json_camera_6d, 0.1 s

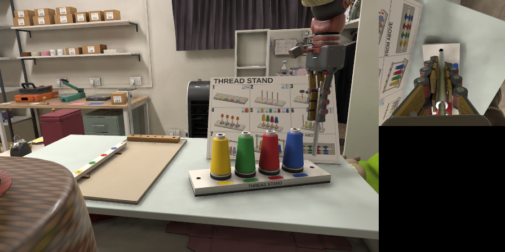R 351 -31 727, 2 97 25, 15 24 -96, 10. Base. Camera 1142, -3 -97 -25
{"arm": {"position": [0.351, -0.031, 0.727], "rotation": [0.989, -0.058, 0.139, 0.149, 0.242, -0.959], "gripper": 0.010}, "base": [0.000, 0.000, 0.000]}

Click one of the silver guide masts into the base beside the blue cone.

{"arm": {"position": [0.349, -0.013, 0.732], "rotation": [0.989, -0.061, 0.138, 0.149, 0.244, -0.958], "gripper": 0.000}, "base": [0.000, 0.000, 0.000]}
